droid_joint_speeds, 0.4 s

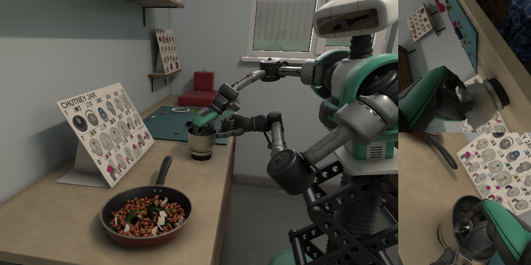R joints 99 43 -102 106 58 -51 45, 546 -73 859, 3 -6 -100, 87 50 0, 18, tips 15 25 124, 16 71 125, 7 45 63, -10 42 56, -22 42 51. L joints 53 11 -83 109 -28 -81 -3, 482 -99 892, 87 40 -30, -42 91 0, 12, tips 15 -28 124, 15 -65 125, 7 -45 63, -10 -43 56, -22 -41 51. Torso joints 215. Base. Camera 394 934 1244, 15 -94 -32, -98 -17 3

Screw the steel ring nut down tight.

[-0.14, -0.54, 0.15, -0.22, -0.32, -1.39, 1.88, 0.97, 0.000, 0.000, 0.000, 0.000, 0.000, 0.000, 0.000, 0.000, 0.000, 0.000, 0.000, 0.000, 0.000, 0.000, 0.000, 0.00, 0.00, 0.00, -0.01, 0.00, 0.00, 0.00, 1.00, 0.000, 0.000, 0.000, 0.000, 0.000, 0.000, 0.000, 0.000, 0.000, 0.000, 0.000, 0.000, 0.000, 0.000, 0.000, 0.001, 0.000, 0.000, 0.000]
